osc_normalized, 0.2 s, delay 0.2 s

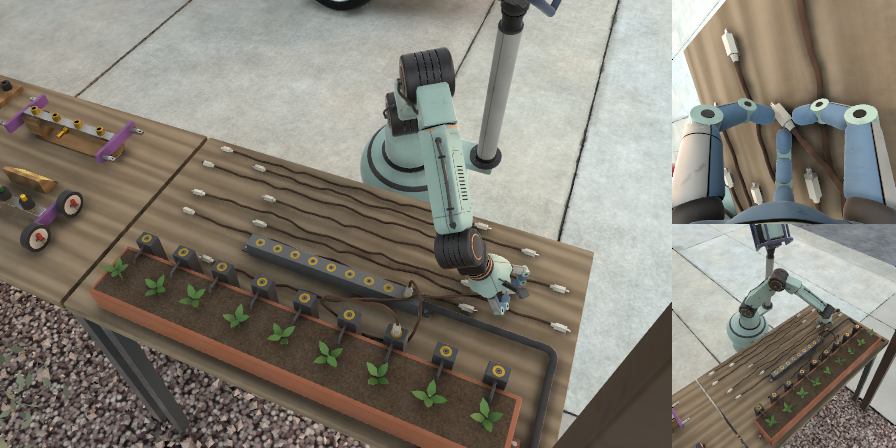R 343 378 863, -37 45 -82, 51 -64 -58, 22, tips 0 -19 132, 16 9 132, -16 9 133. Base. Camera 1095 350 1908, -57 -30 -77, -43 90 -3

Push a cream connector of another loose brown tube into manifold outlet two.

[0.000, 0.000, 0.000, 0.000, 0.000, 0.000, 0.90, 0.000, 0.019, 0.000, -0.017, -0.009, 0.001, 0.024, -0.007, 0.001, 0.000, 0.000, 0.000]
